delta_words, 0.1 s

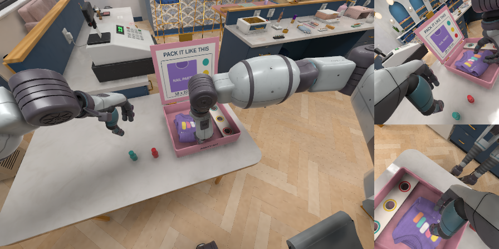R 49 520 396, -19 77 61, 24 64 -73, 40, tips 22 28 153, 30 88 155, 6 88 154. L -226 405 319, 0 100 0, -15 1 -99, 44, tips 21 -26 153, 30 -90 155, 5 -90 155. Base. Head -20 52. Camera 621, 0 79 62, 100 0 0

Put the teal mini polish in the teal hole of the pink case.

R right 4 up 5 near 11 tipnear 2 open 1t500499500i500500500m500500500 L right 0 tipaway 0 open 1t500500500i500500500m500500500 B500500500 E501500
